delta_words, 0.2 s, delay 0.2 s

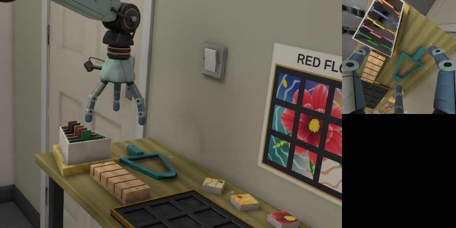R -116 356 1207, 0 100 0, 82 0 58, 137, tips 0 -77 147, 66 38 147, -66 38 147. Camera 494, 2 27 96, 100 -8 0

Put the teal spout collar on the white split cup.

R right 23 down 18 away 12 cw 36 open 1t500500500i500500500m500500500
